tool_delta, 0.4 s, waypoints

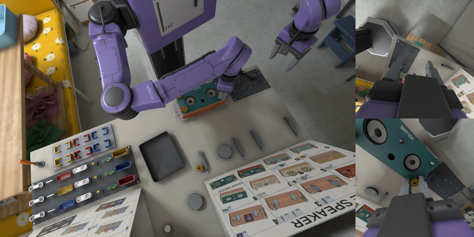R 110 602 332, 0 100 0, 30 0 95, 24. L 313 543 416, 0 100 0, 58 0 -81, 63. Base. Camera 685, -10 93 36, 99 11 0

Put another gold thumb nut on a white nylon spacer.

R501499500500500630477 L500500500500500500500 B500500501
